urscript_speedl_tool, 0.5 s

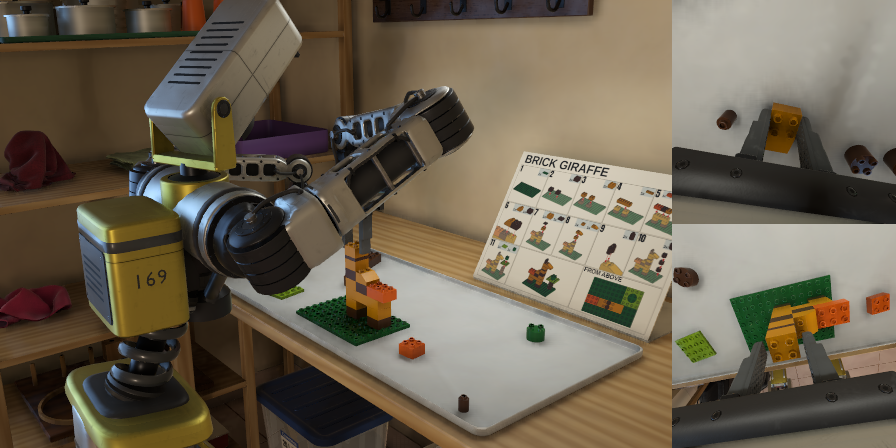R 26 396 1263, 0 100 0, 59 0 -80, 42. L -96 524 1599, 0 100 0, -80 0 -60, 30. Base. Camera 549, -1 27 96, 100 3 0

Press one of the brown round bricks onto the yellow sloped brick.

speedl(in_tool([-0.030, 0.130, -0.052, 0.00, 0.00, 0.00]), a=5) # right
rq_move(164) # right
speedl(in_tool([0.126, 0.037, -0.117, 0.00, 0.00, 0.00]), a=5) # left
rq_move(255) # left
set_base([0.000, 0.000, 0.000])
